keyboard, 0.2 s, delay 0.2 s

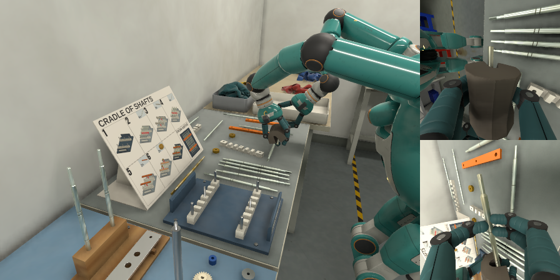R 294 426 1061, -62 75 22, 70 66 -28, 3, tips 0 -11 129, 12 8 130, -12 10 130. L 268 450 927, 43 88 -17, -82 47 32, 7, tips 0 14 146, 12 -11 147, -12 -10 146. Base. Camera 554, 0 43 90, 100 -1 0

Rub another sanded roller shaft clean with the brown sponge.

R> i1 j3 x3 L> a4 r1 s12 k1 l3 x7
